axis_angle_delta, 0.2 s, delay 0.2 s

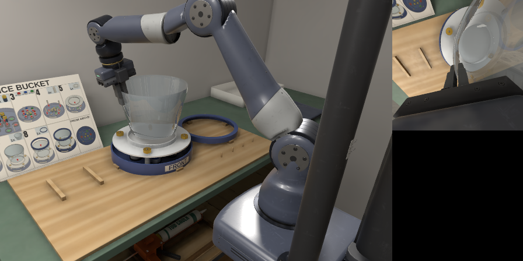R 610 122 249, 0 -22 -98, 0 -98 22, 6. Base. Camera -206 607 583, 64 -64 -42, -69 -72 4

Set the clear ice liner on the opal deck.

position: 0.0 0.3 -0.3; rotation: -0.93 0.12 0.34 1.5; gripper: 0.0
base: 0.0 0.0 0.0
